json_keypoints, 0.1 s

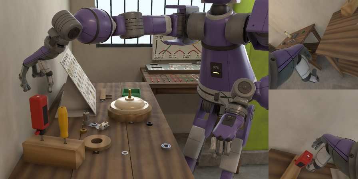R 717 -314 254, 0 0 -100, 44 -90 0, 62, tips 15 8 125, 24 86 126, 6 85 125, -10 40 66. L 421 183 56, 3 0 -100, -100 0 -3, 23, tips 17 -20 106, 16 -74 108, 6 -43 74, -10 -40 66. Base. Camera 1198 451 509, -75 -59 -29, -62 79 1
{"right": {"points": [717.1, -313.9, 373.6, 699.1, -277.5, 253.5, 735.2, -351.2, 253.8], "thumb": [15.0, 8.3, 124.5], "index": [24.0, 85.7, 125.8], "middle": [6.4, 84.9, 124.8], "ring": [-10.0, 40.4, 65.7]}, "left": {"points": [417.2, 183.0, 176.3, 399.6, 183.5, 55.6, 442.8, 183.3, 57.1], "thumb": [16.5, -20.3, 106.4], "index": [16.4, -73.7, 107.7], "middle": [6.2, -43.4, 74.1], "ring": [-9.8, -40.3, 65.8]}, "base": [0.0, 0.0, 0.000]}

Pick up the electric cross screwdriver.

{"right": {"points": [717.1, -314.2, 374.6, 699.1, -277.7, 254.5, 735.2, -351.6, 254.8], "thumb": [15.0, 8.4, 124.6], "index": [24.1, 85.9, 124.9], "middle": [6.4, 85.1, 124.9], "ring": [-10.0, 40.6, 64.9]}, "left": {"points": [417.2, 182.8, 175.4, 399.6, 183.4, 54.7, 442.9, 183.2, 56.2], "thumb": [16.6, -20.5, 106.5], "index": [16.3, -74.2, 107.9], "middle": [6.2, -43.5, 73.3], "ring": [-9.8, -40.1, 65.2]}, "base": [-0.1, 0.0, 0.000]}
